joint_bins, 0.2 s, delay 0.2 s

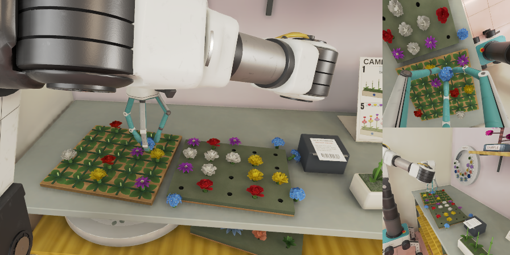R joints 63 50 -80 131 69 -93 -48, 436 -151 134, 0 0 -100, -60 80 0, 37, tips 0 -25 199, 22 13 199, -22 13 199. Torso joints 411. Base. Camera -250 -329 604, 85 7 -52, 9 -100 1

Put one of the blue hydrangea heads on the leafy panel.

119 126 122 121 116 136 125 50 128 128 128 128 128 128 128 128 128 128 128 128 128
